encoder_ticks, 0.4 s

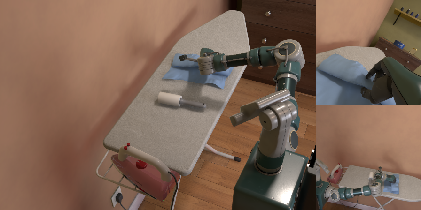R joints -28 109 12 99 41 -71 115, 525 -591 920, 29 -30 -91, 20 -91 37, 12, tips 15 28 124, 15 66 125, 6 44 74, -10 40 66, -21 39 59. Torso joints 564. Camera -73 753 2094, 39 -61 -70, -87 -48 -6
1732,3292,2181,3170,2518,1239,3362,12,15,28,124,15,66,125,6,44,74,-10,40,66,-21,39,59,564

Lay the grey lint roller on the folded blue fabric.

1778,3342,2225,3161,2678,1179,3263,13,15,27,125,15,67,126,6,44,74,-10,40,66,-21,39,59,564
